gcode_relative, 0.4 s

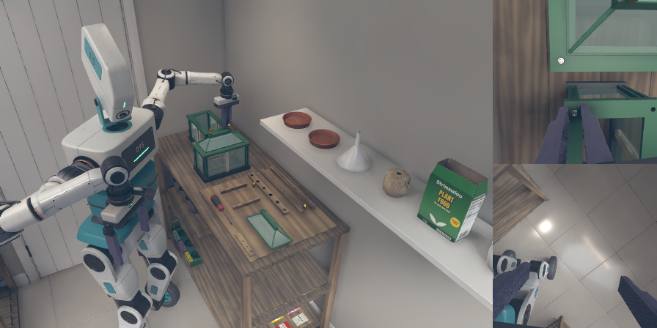R 320 -349 342, 0 0 -100, 0 -100 0, 128. L 202 703 173, -4 -3 -100, -56 -83 5, 18. Base. Camera 888 -999 1159, -26 79 -56, 95 32 0

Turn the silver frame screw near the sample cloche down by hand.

T2 G91 G1 X-0.5 Y-1.4 Z-0.1 A2.3 B0.8 C49.1 S17.8
